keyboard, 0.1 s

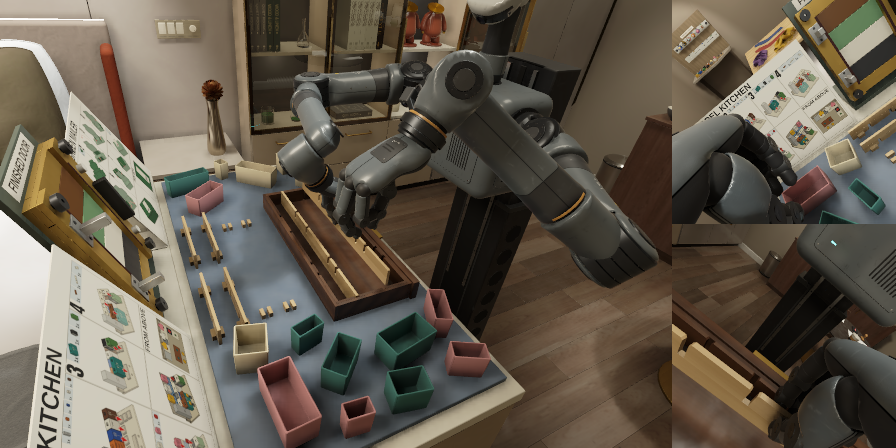R 46 537 818, 6 100 4, 87 -7 48, 0, tips 16 38 123, 24 55 125, 6 55 124, -14 43 56. L 62 322 482, 0 100 0, 89 0 45, 15, tips 17 -31 123, 25 -63 124, 6 -63 125, -13 -41 66. Base. Camera 632, 4 56 83, 100 -7 0

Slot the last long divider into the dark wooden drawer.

R> f2 w1
